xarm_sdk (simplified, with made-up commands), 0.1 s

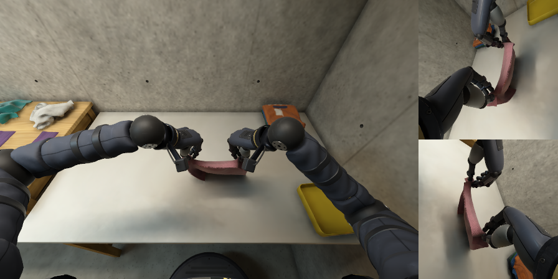R 450 -98 217, 8 -9 -99, 71 71 0, 1, tips 15 35 125, 21 53 126, 4 50 126, -12 47 122, -28 49 110. L 452 61 217, 10 8 -99, -65 76 0, 3, tips 15 -36 125, 21 -55 126, 4 -54 125, -13 -49 121, -28 -50 109. Base. Head 0 49. Camera 128 0 669, 66 0 -75, 0 -100 0
right.set_servo_cartesian([449.6, -98.2, 216.5, -179.9, 6.9, 135.2])
right.set_gripper_position(7)
right.move_thumb(14.8, 35.4, 124.7)
right.move_index(20.8, 52.6, 125.8)
right.move_middle(3.6, 49.7, 125.6)
right.move_ring(-12.5, 46.8, 122.0)
right.move_little(-27.9, 49.3, 109.6)
left.set_servo_cartesian([452.0, 60.9, 216.9, -179.9, 7.2, -139.4])
left.set_gripper_position(30)
left.move_thumb(14.7, -36.1, 124.7)
left.move_index(21.3, -55.1, 125.9)
left.move_middle(3.6, -53.9, 125.0)
left.move_ring(-12.9, -48.5, 121.3)
left.move_little(-27.7, -50.4, 109.5)
base.move(0.0, 0.0, 0.0)
head.move(0.0, 48.7)

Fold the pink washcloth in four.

right.set_servo_cartesian([443.8, -98.2, 230.4, -179.8, 6.9, 135.4])
right.set_gripper_position(2)
right.move_thumb(15.1, 38.2, 124.0)
right.move_index(20.5, 49.8, 124.8)
right.move_middle(3.6, 49.6, 125.5)
right.move_ring(-12.5, 47.6, 122.0)
right.move_little(-27.7, 49.9, 109.6)
left.set_servo_cartesian([445.1, 60.9, 230.8, -179.9, 7.1, -138.9])
left.set_gripper_position(4)
left.move_thumb(15.2, -38.8, 124.0)
left.move_index(21.2, -53.4, 125.5)
left.move_middle(3.7, -53.7, 125.5)
left.move_ring(-12.9, -49.1, 121.3)
left.move_little(-27.6, -50.4, 109.5)
base.move(0.1, 0.0, 0.0)
